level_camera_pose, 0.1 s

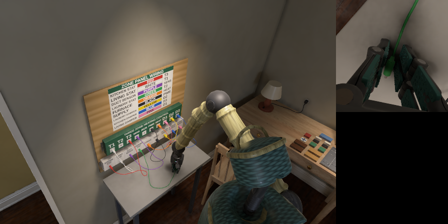R 121 1313 999, 1 100 4, -96 -1 29, 20. Camera 1332, 3 63 78, 100 -5 0
R530828500501600504404499529020

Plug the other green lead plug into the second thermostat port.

R530828500500600504404499529000
